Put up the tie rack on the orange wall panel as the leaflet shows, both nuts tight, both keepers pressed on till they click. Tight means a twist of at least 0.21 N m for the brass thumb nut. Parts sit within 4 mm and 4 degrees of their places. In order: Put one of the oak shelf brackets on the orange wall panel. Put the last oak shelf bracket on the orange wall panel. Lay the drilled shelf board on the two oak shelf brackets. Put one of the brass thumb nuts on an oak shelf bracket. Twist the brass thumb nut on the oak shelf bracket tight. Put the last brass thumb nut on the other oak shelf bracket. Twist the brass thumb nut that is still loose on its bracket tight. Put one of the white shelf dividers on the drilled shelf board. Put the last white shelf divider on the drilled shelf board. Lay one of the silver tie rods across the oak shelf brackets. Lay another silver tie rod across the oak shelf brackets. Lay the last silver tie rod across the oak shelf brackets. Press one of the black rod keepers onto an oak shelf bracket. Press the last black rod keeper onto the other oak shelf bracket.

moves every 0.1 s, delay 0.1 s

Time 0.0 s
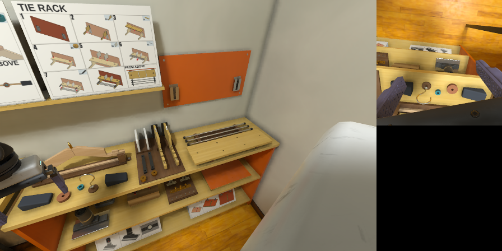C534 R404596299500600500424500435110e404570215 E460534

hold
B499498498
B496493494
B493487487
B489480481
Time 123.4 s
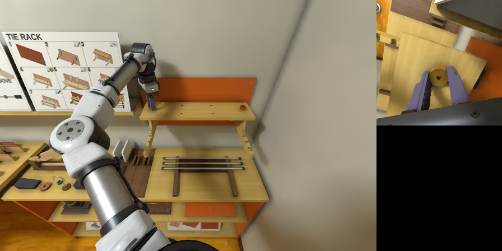C539 R459592395498600500447499585025e441558310 E500539

R497500498500486501500e499489495
R499500499500474500500
R500500500501457500500e501494499
R500501501501444499500
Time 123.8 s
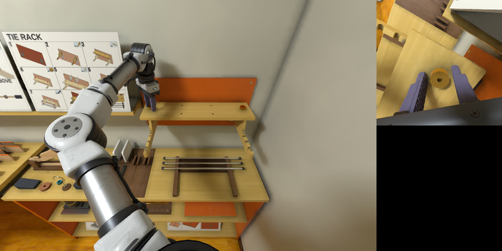C539 R459592394497600500422498562038e441555309 E500539

R500499500501437500500e501495498
R500500500501435499500
R501500500501435500500e501494498
R501500500501435500500
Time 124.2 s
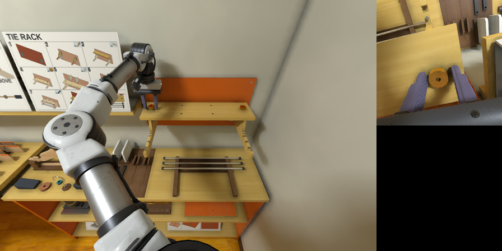C539 R459592394497600500402497479038e441554308 E500539

R500499500501435500500e501494497
R500500500502435499500
R500500501502435500500e501494498
R501500501501436500500
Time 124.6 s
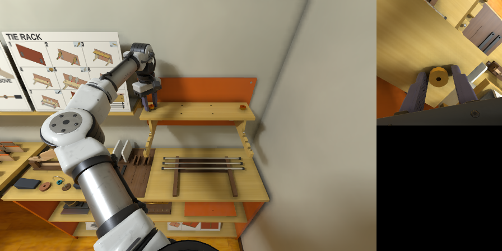C539 R459592394497600500456499410038e442552308 E500539

R501500501501436500500e503493499
R501500500502438499480
R500500500502447500500
R500500500501463500500e501495498
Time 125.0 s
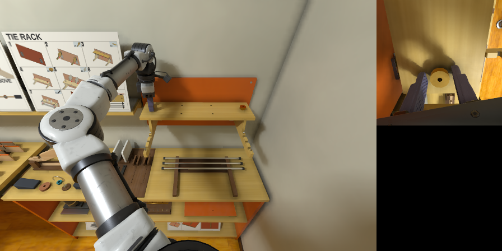C539 R459592394497600500537501407038e442550307 E500539

R500500500500491500500
R500499500500518500500
R500500500499542500500
R500501500498556500500e500504502
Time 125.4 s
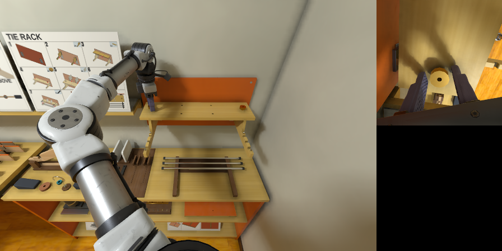C539 R459592394497600500523501403038e442550307 E500539

R500501500498563500500
R500500500499564500500
R500500501499565500500e499505501
R500500501499565500500
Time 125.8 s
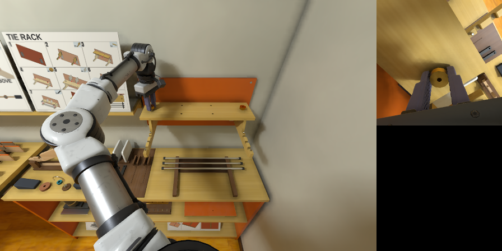C539 R459592394498600500440498420025e442552308 E500539

R500500501499565501500
R500500501499565501500e500504502
R500500501499565501490
R500500501499565501500e501502502
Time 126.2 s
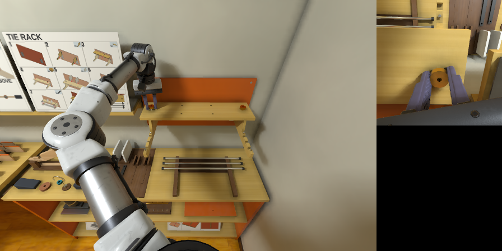C539 R459592394498600500400498498025e441554308 E500539

R500500501499565501500
R500500501499563501514e501502502
R500500501499552501513
R500500501499536501500
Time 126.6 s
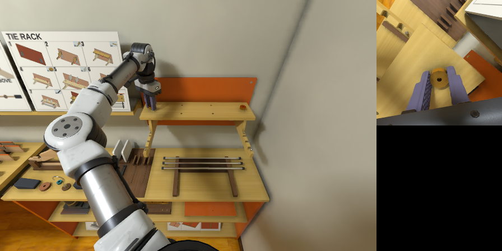C539 R459592394498600500431499573025e441555309 E500539

R501500501500509501500
R501500500500483500500e501497500
R500500500501458500500
R499500500501443500500e501495500
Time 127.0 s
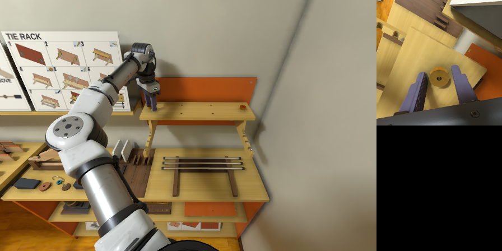C539 R459592394497600500422498562038e442555309 E500539

R500500500501437500500
R500500500501436500500e501494498
R500500500502435499500
R500499500502435499500e500494498
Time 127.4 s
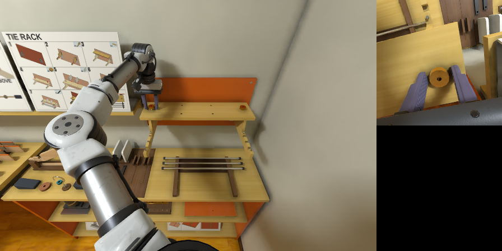C539 R459592394497600500402497479038e442553308 E500539

R500500500501435499500
R500500500501435500500e502494500
R501500500501435500500
R500500500501435500500e501494497
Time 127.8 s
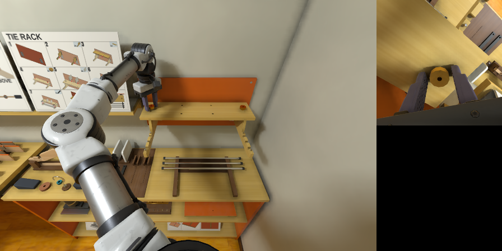C539 R459592394497600500456498410038e442552308 E500539

R500500500502435499500
R500500500502438500480e501493498
R500500500501448500500
R500500500501461500500
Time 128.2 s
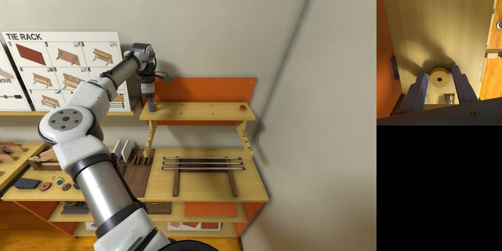C539 R459592394497600500537501407038e443549307 E500539

R500500500501479499500
R500500500500492500500
hold
R500500500500500500500
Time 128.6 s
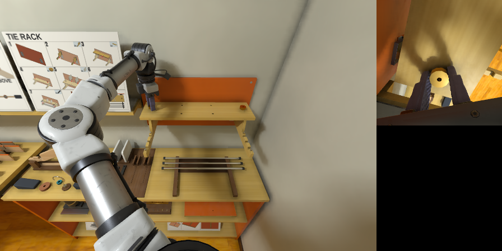C539 R459592394497600499554501416027e443549307 E500539

hold
hold
hold
R500500500500513500500e500498499
R500500500500527500500
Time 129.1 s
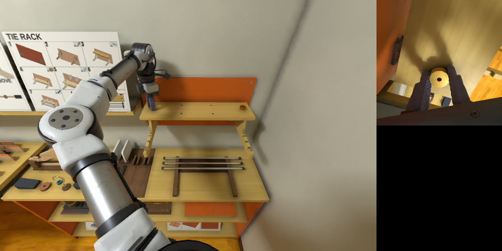C539 R459592394497600500553501415026e443549307 E500539

R500500500499544500500
R500500500499556500500e499505502
R500500500499563500500
R500500500499565501500e499504502
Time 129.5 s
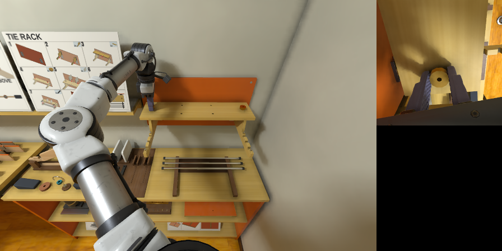C539 R459592394498600500480500402026e442551307 E500539

R499500500498565501500
R500500500498565501500e501504503
R500500501498564501500
R500500501499565501500e500503501
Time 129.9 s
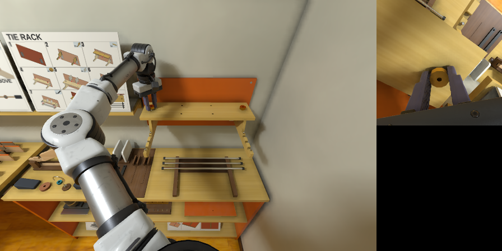C539 R459592394498600500417498445026e442553308 E500539

R500500501499565500500
R500500501499565500500e500502501
R500500501499565501500
R500500501499563501514e500502500
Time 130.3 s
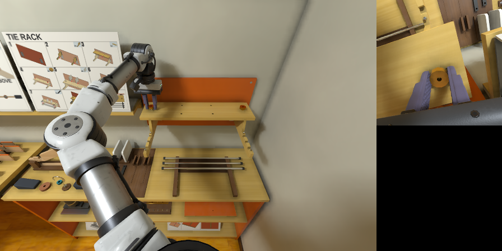C539 R459592394498600500405498531026e441555309 E500539

R500500501499552501512
R500500500499536500500
R500500500500509500500
R500500500501483500500e499498498
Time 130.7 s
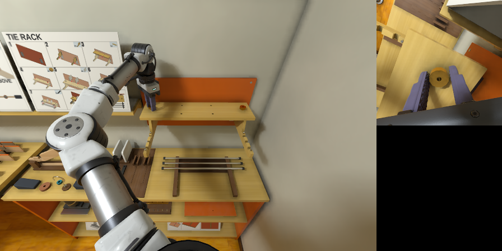C539 R459592394498600499440499580038e441556309 E500539

R500500500501458500500
R500500500501443500500e501495499
R501501500501437500500
R500500500501436500500e501494498
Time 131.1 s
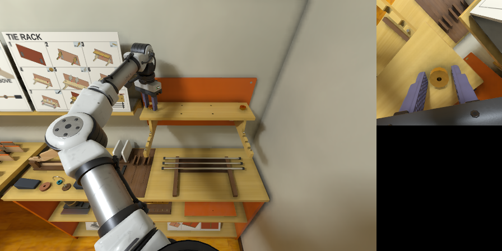C539 R459592394497600500406498534038e442555309 E500539

R500500500502435499500
R500499500502435500500e500494498
R500500500501435500500
R500500500501435500500e502494499
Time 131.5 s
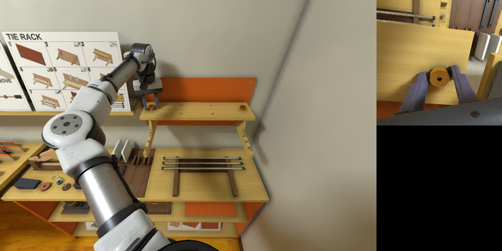C539 R459593394497600500415497448038e442553308 E500539

R500501500502435499500
R500500500502436499500e500495498
R500499500501436499500
R500499500501437500480e502493498
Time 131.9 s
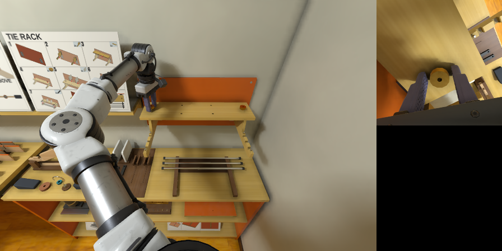C539 R459592394497600500488500401038e442551308 E500539

R500500500501447500500
R500500500501463500500
R500500500500491500500
R500500500500518500500e500499500
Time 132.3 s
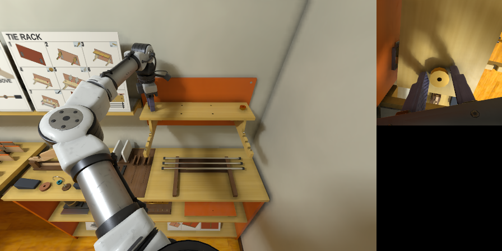C539 R459592394497600500550501413028e442550307 E500539

R500500500499542500500
R500500500499557500500e499504501
R500500500499564500500
R500500500499565500500e499505503
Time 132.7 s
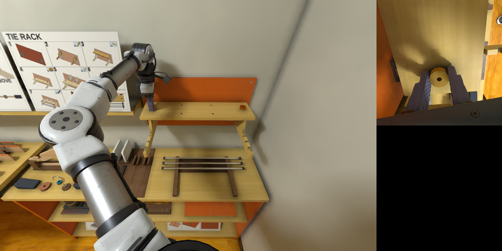C539 R459592394497600500491500400027e442551307 E500539

R500500500498564500500
R500500500498564501500e501503502
R500500501498565501500
R500500501499565501500e500503502
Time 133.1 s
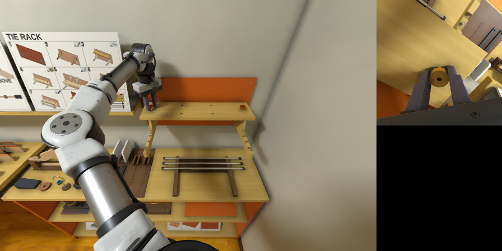C539 R459592394498600500417498444027e442553308 E500539

R500501501499565501500
R500501501499565501500e500502501
R500501501499565501500
R500501501499563501514e500502500
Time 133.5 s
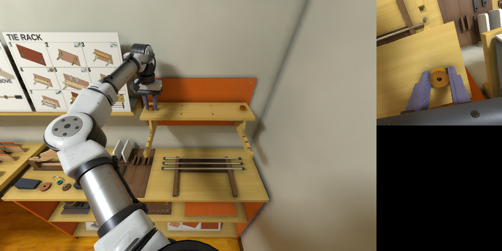C539 R459593394498600500405498531027e441555309 E500539

R500501501499552501511
R500501500499537501500
R500500500500509500500
R500500500500482500500
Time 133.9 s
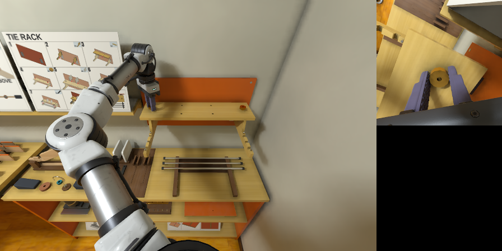C539 R459593394497600500442499582040e441556309 E500539

R500500500501458500500e501495500
R501500500501444500500
R500500500502437500500e500494498
R500500500501435500500
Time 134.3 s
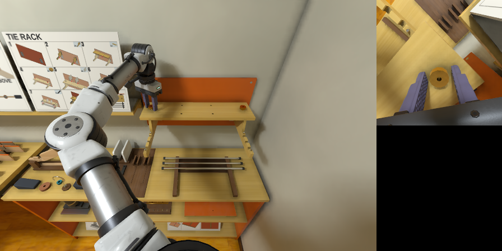C539 R459592394497600500406498534038e441555309 E500539

R499500500501435500500e501495499
R501499500502435499500
R500500500502435499500e500494498
R500501500501435499500
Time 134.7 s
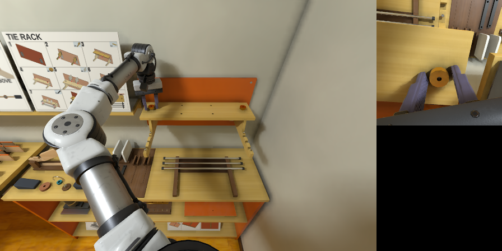C539 R459592394497600500415498448038e441553308 E500539

R499500500501435500500e502494500
R500500500501436500500
R500499500502436500500e501492499
R500500500502437499480
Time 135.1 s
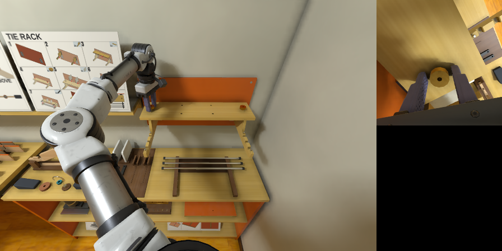C539 R459593394497600499488499401038e442551308 E500539

R500500500501447500500
R500501500500461500500e502496499
R500500500500479500500
R500499500501492500500
